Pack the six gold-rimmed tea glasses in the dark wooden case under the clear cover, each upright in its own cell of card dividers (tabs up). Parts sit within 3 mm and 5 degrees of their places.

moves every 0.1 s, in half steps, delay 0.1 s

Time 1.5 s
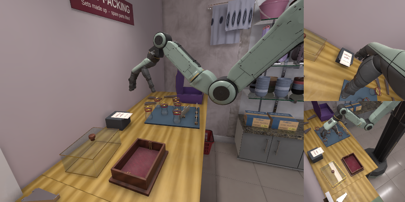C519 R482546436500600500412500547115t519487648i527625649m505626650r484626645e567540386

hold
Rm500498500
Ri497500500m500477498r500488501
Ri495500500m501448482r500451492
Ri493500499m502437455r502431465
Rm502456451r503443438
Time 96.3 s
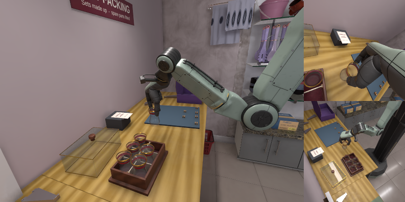C519 R496565402500600501464499593029t519522648i520586650m508554576r487552567e582554358

R493496404
R494496418
R495496443
R497498467
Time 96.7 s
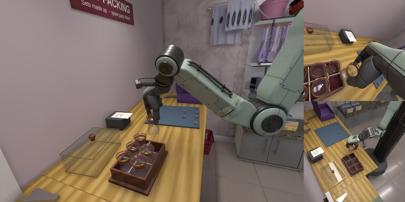C519 R495564381500600501464499593029t519522648i520586650m508554576r487552567e582554352

R497498487
hold
hold
R500510500
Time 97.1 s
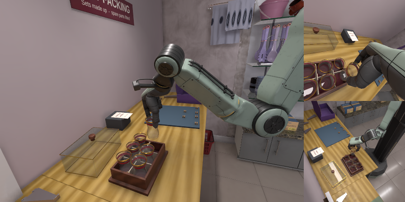C519 R495564376500600500464500593029t519522648i520586650m508554576r487552567e581554350

R499526498499498498500
R500544500
R500556500
R500562500
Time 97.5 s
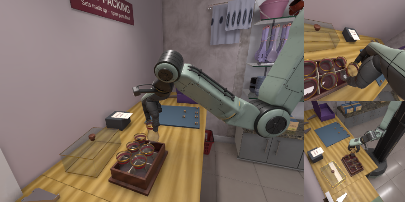C519 R494569376501600500463501593029t519522648i520586650m508554576r487552567e584554350

R500564500
R500554500
R503540500
R500524500
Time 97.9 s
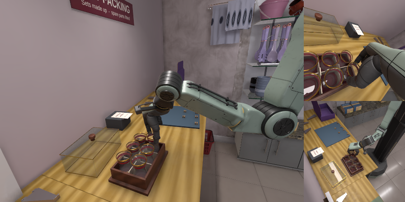C519 R494583376501600500463501593029t519522648i520586650m508554576r487552567e589556351

R500516500501500502500t501509499i501491498
R500508500t500503500i500497500
Rt500499500i500501500
hold
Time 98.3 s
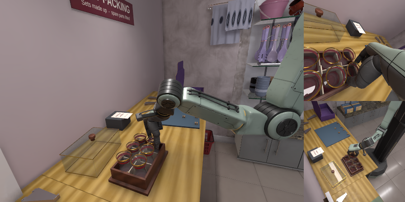C519 R494587376500600500463500593030t519521649i519586650m508554576r487552567e591557351

Ri500501500
Rt500499500i500501500
Ri500502500
R502498499t500495500i500505500m500500501r500499501
R502494499t500493500i500509500m500499506r500498506
Rm500498509r500497508
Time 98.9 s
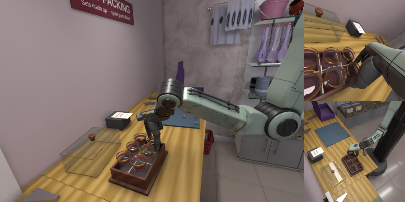C519 R494587376500600500463500593037t519517649i519592650m508554577r487551568e591557350

Rt500498500m500498509r500497508
Rt500501500m500500507r500499506
Rr500500504
R500496500m500500503
